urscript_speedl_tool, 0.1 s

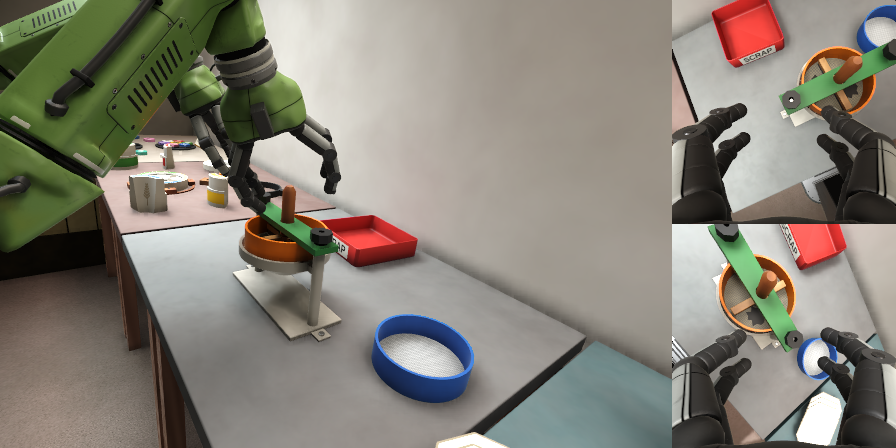R -45 125 468, 30 87 39, 93 -36 8, 79, tips 18 -48 147, 18 48 146, -18 48 146, -18 -48 146. L -164 124 636, 47 87 17, 17 9 -98, 80, tips 18 48 147, 18 -48 147, -18 -48 147, -18 48 147. Base. Camera 355, 4 34 94, 99 -11 0

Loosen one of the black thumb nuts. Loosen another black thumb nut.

speedl(in_tool([-0.002, -0.002, -0.003, 0.00, 0.00, 0.00]), a=5) # right
rq_move(94) # right
set_thumb([0.000, 0.000, 0.000]) # right
set_index([0.000, 0.000, 0.000]) # right
set_middle([0.000, 0.000, 0.000]) # right
set_ring([0.000, 0.000, 0.000]) # right
speedl(in_tool([-0.001, 0.002, -0.003, 0.00, 0.00, 0.00]), a=5) # left
rq_move(94) # left
set_thumb([0.000, 0.000, 0.000]) # left
set_index([0.000, 0.000, 0.000]) # left
set_middle([0.000, 0.000, 0.000]) # left
set_ring([0.000, 0.000, 0.000]) # left
set_base([0.063, -0.027, -0.06])
